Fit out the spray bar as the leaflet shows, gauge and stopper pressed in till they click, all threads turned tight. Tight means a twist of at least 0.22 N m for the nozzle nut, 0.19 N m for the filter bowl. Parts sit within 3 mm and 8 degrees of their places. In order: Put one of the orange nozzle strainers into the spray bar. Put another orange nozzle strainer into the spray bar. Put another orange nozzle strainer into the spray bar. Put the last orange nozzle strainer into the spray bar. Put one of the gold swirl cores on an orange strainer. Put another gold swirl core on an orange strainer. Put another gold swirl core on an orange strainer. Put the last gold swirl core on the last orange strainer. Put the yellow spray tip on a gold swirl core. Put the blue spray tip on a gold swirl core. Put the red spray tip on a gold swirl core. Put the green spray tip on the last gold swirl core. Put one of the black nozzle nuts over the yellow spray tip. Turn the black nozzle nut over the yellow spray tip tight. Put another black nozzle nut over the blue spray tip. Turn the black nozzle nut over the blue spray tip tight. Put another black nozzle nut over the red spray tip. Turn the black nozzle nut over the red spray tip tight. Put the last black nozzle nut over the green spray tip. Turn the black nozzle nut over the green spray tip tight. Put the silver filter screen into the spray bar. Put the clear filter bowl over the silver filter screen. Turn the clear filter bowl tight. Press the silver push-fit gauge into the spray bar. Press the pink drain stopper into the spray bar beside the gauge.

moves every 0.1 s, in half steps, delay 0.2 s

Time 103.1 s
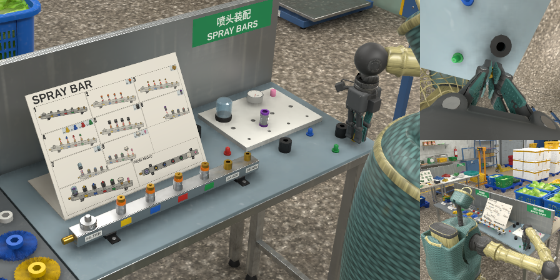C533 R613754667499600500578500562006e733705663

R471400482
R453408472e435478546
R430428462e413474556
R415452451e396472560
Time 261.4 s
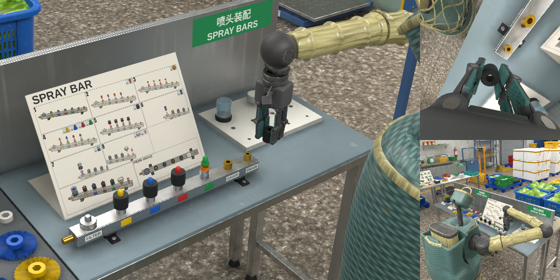C533 R546735631501600500414501551031e649682691

R415476433500428500500e390486480
R415474433501434501500e389490474
R420478434501436501500e395496471
R427484438499436501500e403500468
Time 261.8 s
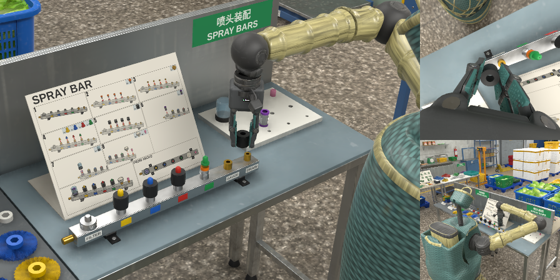C533 R528730617501600500400501496031e624679687

R442496451499440501500e428502473
R460504467500446500500e449510482
R479506484500464500500
R491506495
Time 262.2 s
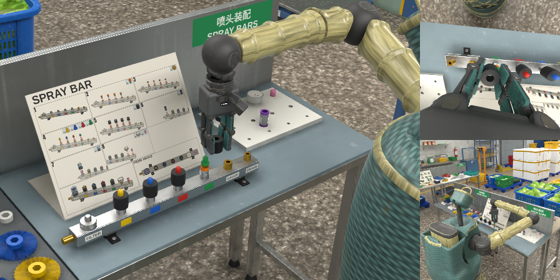C533 R512726604501600500413501451031e603679681

R499504499
hold
hold
hold
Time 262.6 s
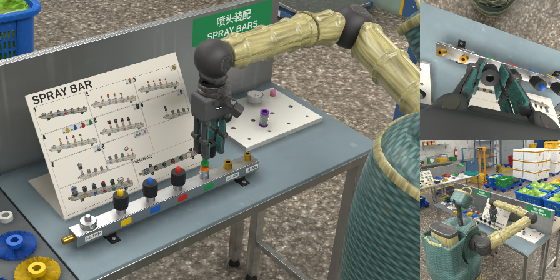C533 R509728602500600500422500438031e599680680

hold
hold
R501500501
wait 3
R493504507
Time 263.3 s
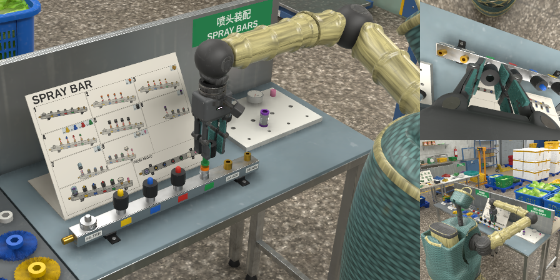C533 R509728602500600500421500438031e600680680

R488508516
R490510515
R493512507
R497514503501498501500
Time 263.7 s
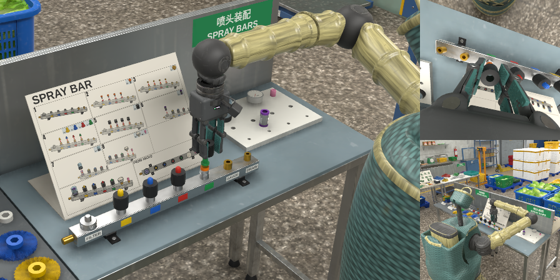C533 R508729604501600500421500438031e600681680

R499520501e502514504
R500526500e499522504
R499530499
R499532499
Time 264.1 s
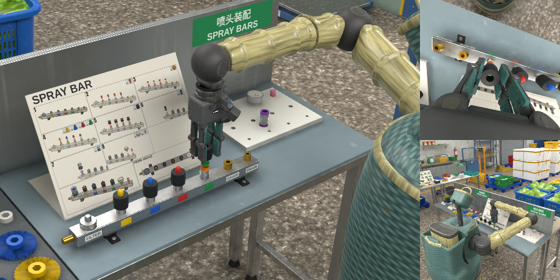C533 R507733605500600501422500438031e600682680

R500530500
R500528500
R501522499e500518503
R501512499e499516501
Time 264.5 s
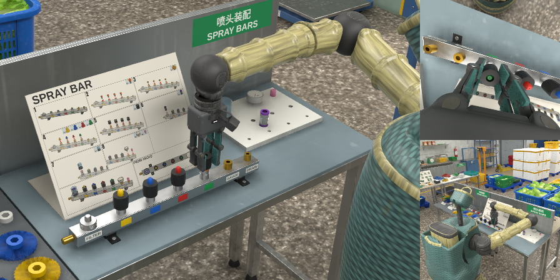C533 R507739605500600501422501438031e599686681

Re503506503
hold
R499504499500500500500
R499504499500506500500
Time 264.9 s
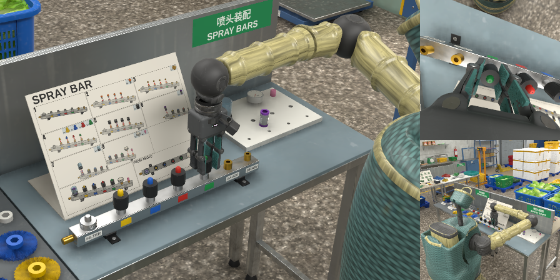C533 R507741605500600500422500438031e600688681

R499504499500528500500
R499504499500554500500e500496500
R500504500499578501500
R500504500499594501500e501492499
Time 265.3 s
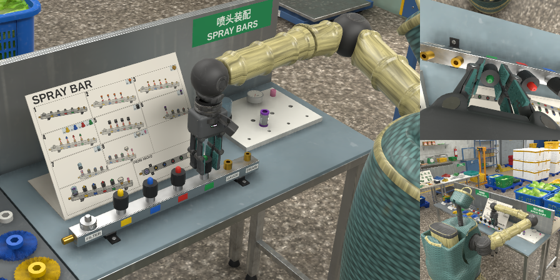C533 R507741605500600500414500449031e600687681

R500504500499602501500
R500504500499604501500e504484498
R500504500499604501500e504486498
R500504500500604503500e503492500
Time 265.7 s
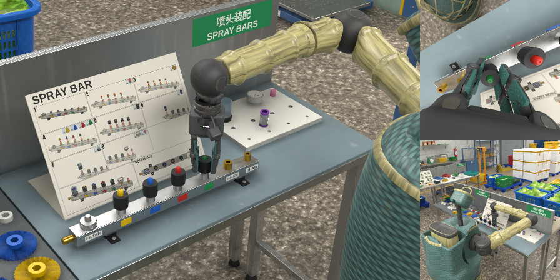C533 R507741605500600500401500515031e600684681

R500504500500604503500
R500504500500604503500e504482498
R500504500500604503500e504486498
R500504500500604503500
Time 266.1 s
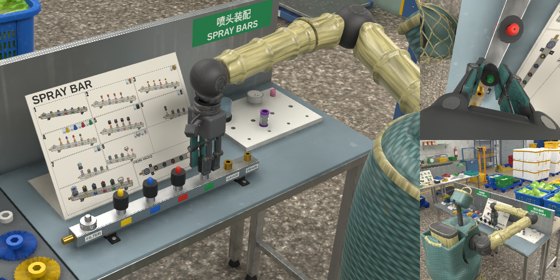C533 R507741605501600500439500579031e600680680

R500504500500604503500e504478496
R500504500501604501500e503482497
R500502500501604501500e503482497
R500502500501604501500e505476497
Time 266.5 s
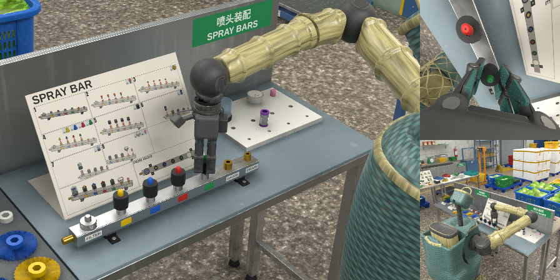C533 R507741605501600500511500599031e601676679

R500502500501604501500e502476494
R500502500501604501500e502476494
R500502500501602501500e501474493
R500502500501604501500e499474492
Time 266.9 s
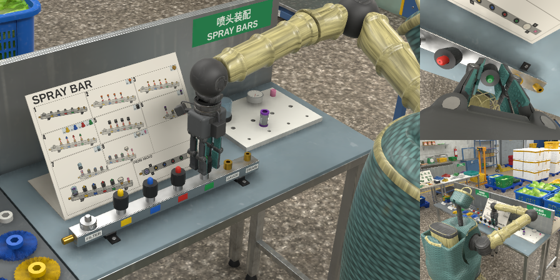C533 R507741605500600499577500564031e601672678

R500502500501604501500
R499502499501598501500e501472490
R499502499501570501500
R499502499501538501500
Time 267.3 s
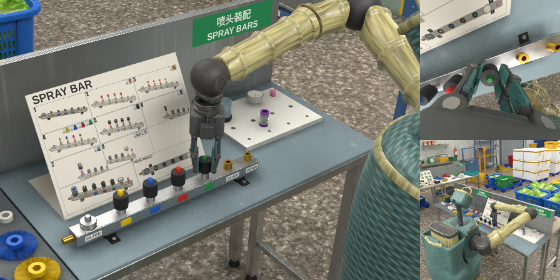C533 R507741605500600500600500493031e602666677

R499502499501516501500
hold
hold
R499502499501500501510
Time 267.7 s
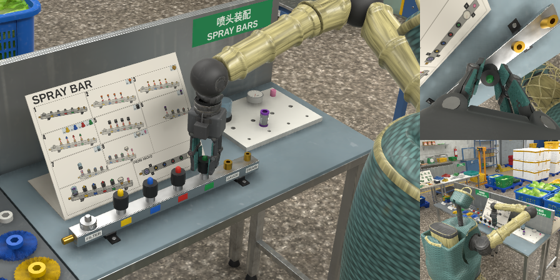C533 R507742605500600500594500467031e602663676

hold
hold
hold
R500498500500494500500
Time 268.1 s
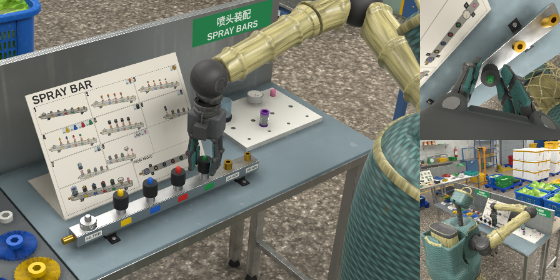C533 R507742605500600500594500466041e602663676

R500498500500472500500e500514506
R500500500500446500500
R500500500500420500500e499522507
R500500500501402499500e498528509
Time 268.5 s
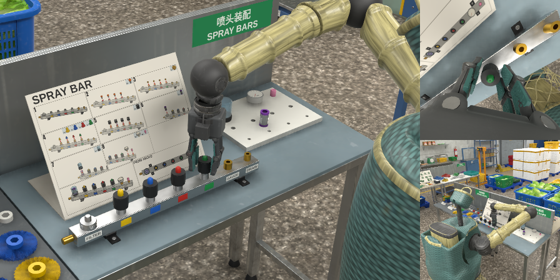C533 R507742605500600500598500480041e602664676

R500500500501396499500e498528509
R500500500500396500500e499524507
R500500497500394500500e499524507
R500502497501394499500e495528506
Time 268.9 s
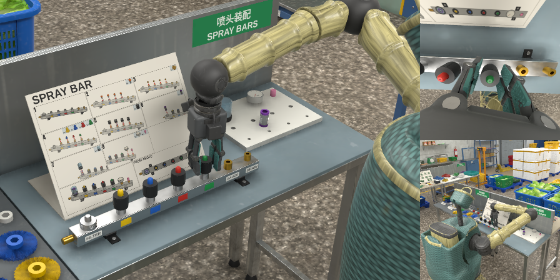C533 R507742605500600500587500549041e601669678

R499500499501396499500e495528506
R500500500501394499500
R500500500500394500500e499520504
R501500499500394500500e500524506
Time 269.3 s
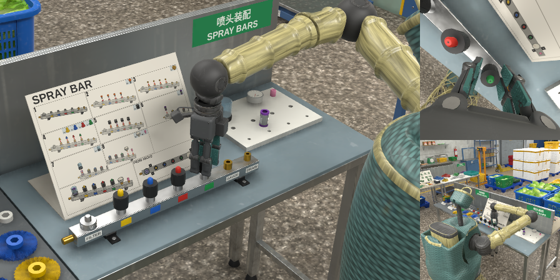C533 R507742605500600500527500596041e601675679

R500502500500396500500e499524504
R500498500500396500500e497520503
R500500497501394499500e496524504
R500500500501394499500
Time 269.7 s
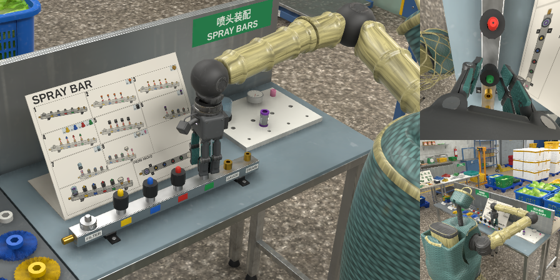C533 R507742605500600500451500587041e601679680

R500500500500394500500e499516501
R500500500500394500500e496524502
R500502500500396500500e496524502
R499500499500396500500e500514503
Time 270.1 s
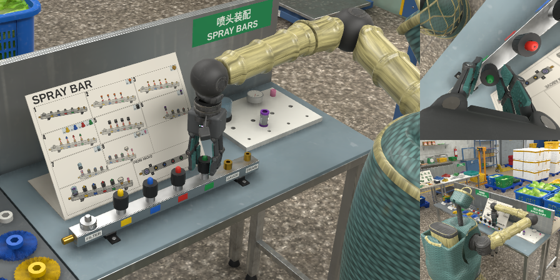C533 R507742605500600500404500527041e600683681

R500500497500394500500e499514501
R501498499503394500500e499514501
R500500500503394500500e499514501
R500500500500394500500e499516501
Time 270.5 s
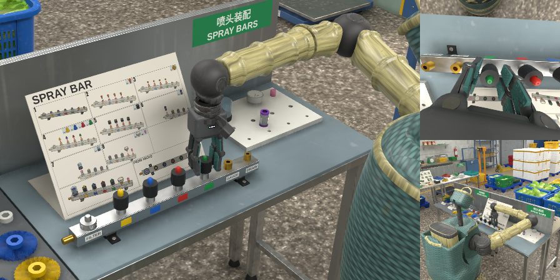C533 R507742605500600500413500451041e600687681

R500500500500396500500e499516501
R500500500501396499500e499514501
R499500499501396499500e499514501
R499498499500422500500
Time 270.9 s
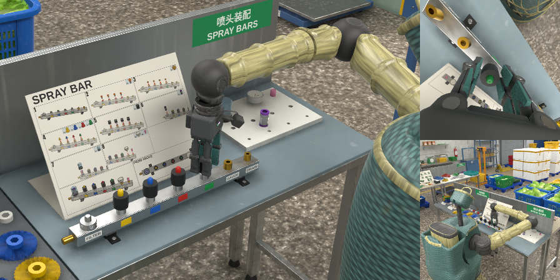C533 R507742605500600500473500404041e600690681

R500500500500456500500e497510500
R500500500500480500500
hold
hold
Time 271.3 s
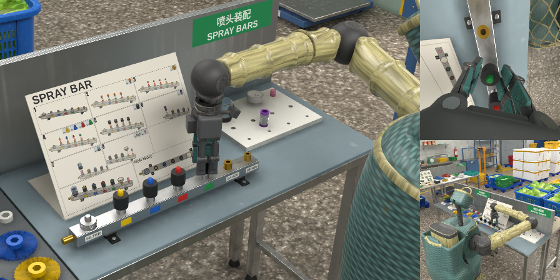C533 R507742605500600500522500402041e599693681

R501498499500500500482
hold
R500500500
hold
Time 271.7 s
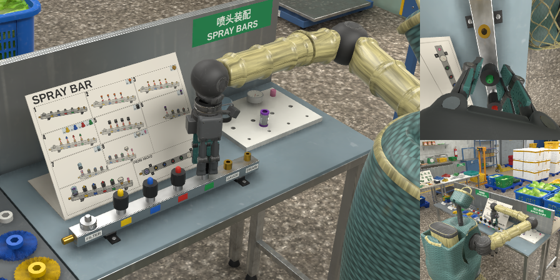C533 R507742605500600500523500403033e599693682

R499500499500502500500
R499500499500524500500
R499500499500550500490e497494497
R499500499500576500500
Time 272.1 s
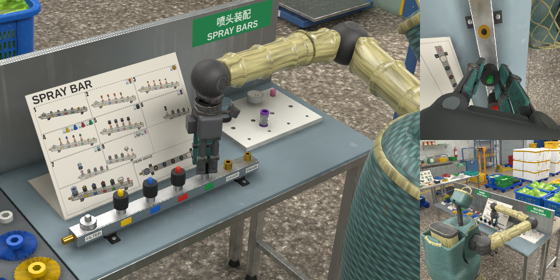C533 R507742605500600500521500402031e599693682

R500500500500594500500e501486499
R500500500500604500500e501486499
R500500500500606500500e503486500
R499500499500606500500e503484500
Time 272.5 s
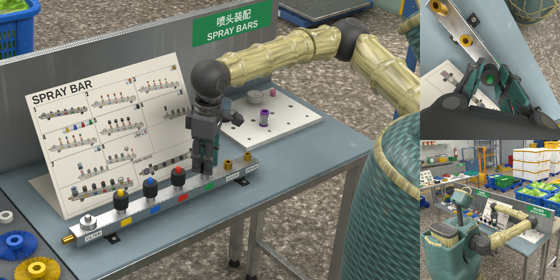C533 R507742605500600500462500407031e599691681

R499500499499604501500e501488499
R499500499499606501500e501488499
R499500499500606503500e506482500
R500500500500604503500e504484498
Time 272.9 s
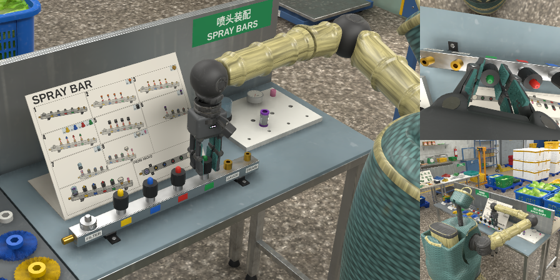C533 R507742605501600500408501461031e599688681

R500500500500604503500e504482498
R499500499500606503500e506480500
R499498499500606503500e504482498
R499498499500606503500e504482498
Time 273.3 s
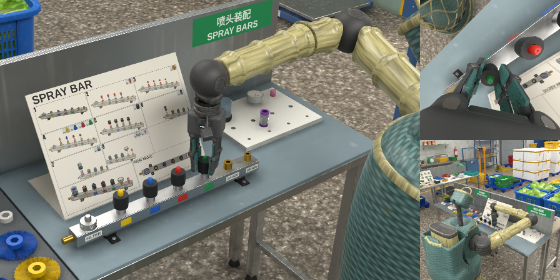C533 R507742605501600500407501537031e600684681

R499498499500606503500e504482498
R499498499500606503500e501480496
R499498499501606501500e503480497
R500498500501604501500
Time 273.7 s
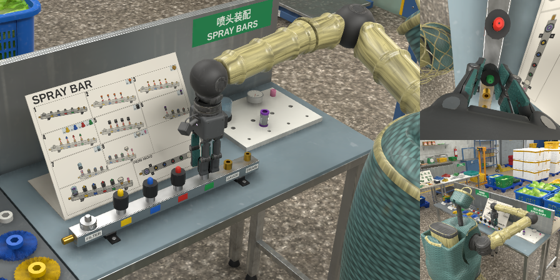C533 R507742605501600500461501592031e600680680

R499498499501604501500e504474496
R500498500501606501500e504476496
R499498499501606501500e504474496
R499498499501606501500e501472493
